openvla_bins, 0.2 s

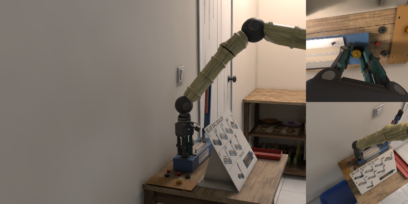R 156 240 1832, 4 98 20, -75 16 -64, 31. Base. Camera 691, -3 -98 -19

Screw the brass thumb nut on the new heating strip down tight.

128 128 128 125 50 112 71 128 128 128
